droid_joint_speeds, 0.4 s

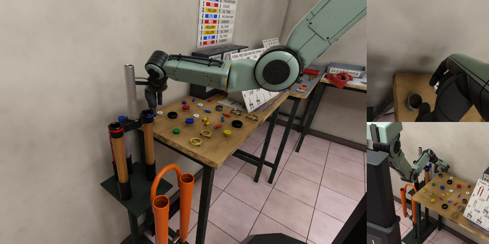R joints -1 26 65 -32 -69 59, 727 -84 255, 2 -2 -100, 62 -79 3, 26, tips 22 25 129, 22 88 131, 8 52 90, -13 48 80. Torso joints 768. Base. Camera 300 551 622, 35 -80 -48, -91 -42 3

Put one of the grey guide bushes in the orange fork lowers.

[-0.03, 0.05, -0.33, -0.08, 0.23, 0.20, 0.77, 0.000, 0.000, 0.000, 0.000, 0.000, 0.000, 0.000, 0.000, 0.000, 0.000, 0.000, 0.000, 0.000, 0.000, 0.000, 0.000]
